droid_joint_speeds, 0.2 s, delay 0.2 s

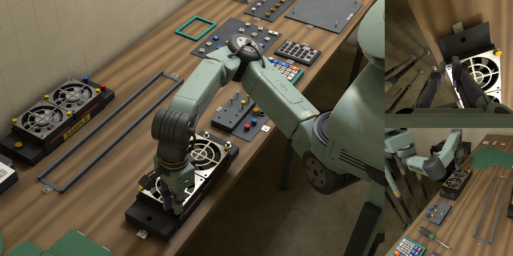R joints 25 100 -72 128 -71 98 32, 496 232 80, 0 0 -100, 96 -28 0, 14. Torso joints 574. Base. Camera 20 813 1025, 43 -59 -68, -80 -60 1

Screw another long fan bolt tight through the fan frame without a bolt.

[0.02, -0.02, 0.01, 0.07, -0.02, -0.02, -2.19, 0.89, 0.010, 0.000, 0.000, 0.00]
